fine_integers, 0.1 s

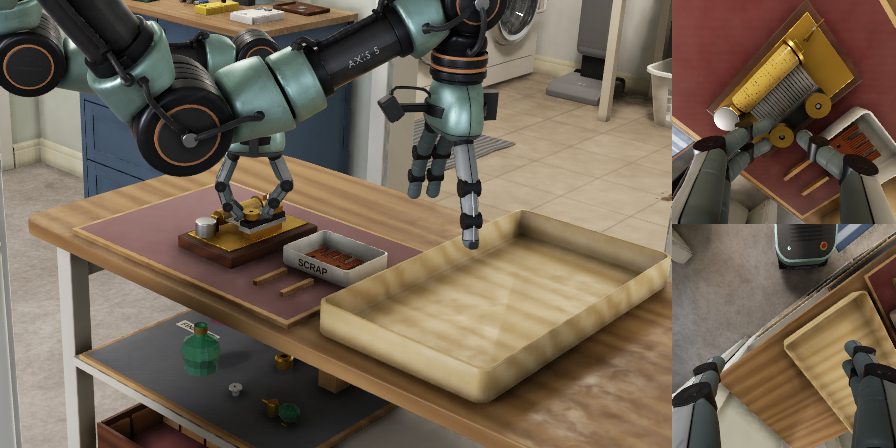R 564 -184 257, 0 1 -100, 0 100 1, 126, tips 0 -75 146, 12 74 147, -12 74 147. L 448 299 80, -1 1 -100, 97 -23 -1, 27, tips 0 22 145, 12 -22 147, -12 -21 146. Base. Camera 124 -1253 693, 26 89 -37, 96 -27 4
56365,-18358,25675,-72,-31384,-90,12610,0,-7492,14557,1151,7365,14673,-1151,7365,14673,44814,29934,8019,-24523,-19499,21,2692,0,2239,14501,1151,-2186,14655,-1152,-2140,14640,0,0,0

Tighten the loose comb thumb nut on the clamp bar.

56351,-18365,25690,-76,-31385,-89,12610,0,-7488,14559,1151,7361,14675,-1152,7361,14675,44828,29947,7908,-24537,-19481,25,1864,0,1892,14501,1152,-1739,14655,-1151,-1744,14640,-9,-10,-3
